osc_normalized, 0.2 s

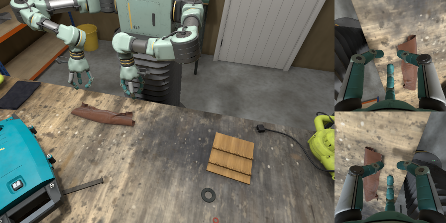R 398 -236 107, 16 -10 -98, -94 27 -18, 35, tips 0 -26 146, 22 13 146, -22 13 146. L 382 35 107, 15 13 -98, 91 37 19, 36, tips 0 26 146, 22 -13 146, -22 -13 146. Base. Camera 1035 388 787, -64 -18 -74, -28 96 1

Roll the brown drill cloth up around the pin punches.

[-0.040, -0.029, 0.074, 0.000, 0.000, 0.000, 0.50, 0.000, 0.000, 0.000, 0.000, 0.000, 0.000, 0.000, 0.000, 0.000, -0.038, 0.024, 0.076, 0.000, 0.000, 0.000, 0.50, 0.000, 0.000, 0.000, 0.000, 0.000, 0.000, 0.000, 0.000, 0.000, 0.000, 0.000, 0.000]
